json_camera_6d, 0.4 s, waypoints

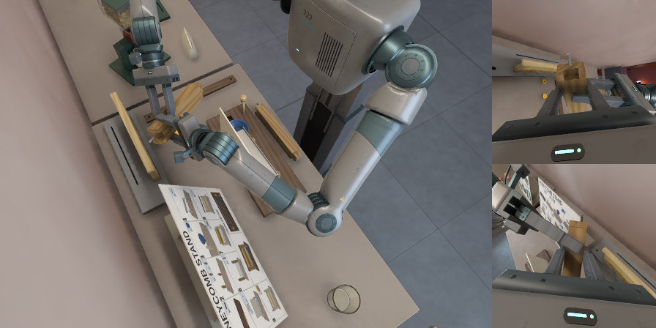R -243 -125 941, 12 93 35, -92 -3 40, 39. L -246 -114 937, -70 -30 64, -25 -75 -61, 54. Base. Camera 1178, 1 -42 -91
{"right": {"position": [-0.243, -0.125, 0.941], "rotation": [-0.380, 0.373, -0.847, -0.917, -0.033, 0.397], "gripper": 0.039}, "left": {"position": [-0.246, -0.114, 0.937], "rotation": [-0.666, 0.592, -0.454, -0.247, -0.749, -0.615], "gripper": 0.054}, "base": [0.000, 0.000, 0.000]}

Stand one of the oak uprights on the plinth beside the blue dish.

{"right": {"position": [-0.243, -0.127, 0.940], "rotation": [-0.382, 0.378, -0.843, -0.916, -0.036, 0.399], "gripper": 0.054}, "left": {"position": [-0.245, -0.114, 0.936], "rotation": [-0.668, 0.592, -0.451, -0.247, -0.748, -0.616], "gripper": 0.044}, "base": [0.000, 0.001, 0.000]}
